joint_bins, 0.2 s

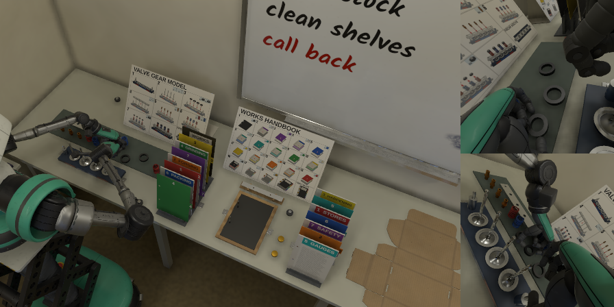R joints 41 40 -63 113 30 -62 35, 441 -39 103, 0 1 -100, 85 52 1, 27, tips 16 18 107, 16 76 108, 7 44 74, -10 40 66, -22 39 60. L joints 45 15 -48 55 70 -55 -24, 535 25 7, -29 -20 -94, -71 70 7, 27, tips 16 -18 107, 16 -76 107, 7 -44 74, -10 -40 65, -22 -39 59. Torso joints 298. Base. Camera -273 -937 1576, 54 25 -80, 46 -89 3

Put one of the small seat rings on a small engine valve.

128 128 128 128 128 128 128 74 128 128 128 128 128 128 128 128 128 128 128 128 128 128 128 128 128 128 128 128 128 128 66 128 126 128 128 130 128 128 128 128 128 128 128 128 128 128 128 128 128 128
